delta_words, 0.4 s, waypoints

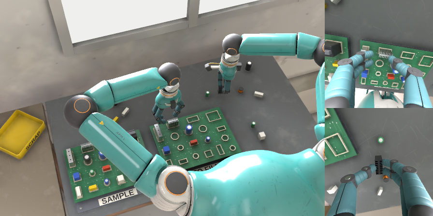R 241 1222 935, 0 100 1, -6 -1 100, 11, tips 0 -14 145, 12 14 146, -12 14 146. L 26 1199 783, 0 100 0, 91 1 43, 34, tips 0 31 148, 12 -20 147, -12 -20 147. Base. Camera 1289, 0 83 56, 100 -1 0

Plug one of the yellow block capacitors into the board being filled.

R left 17 up 15 near 18 cw 1 close 11t500526486i500479490m500479491 L left 29 up 7 away 5 ccw 17 close 9t500492498i500500500m500500500 B500500500
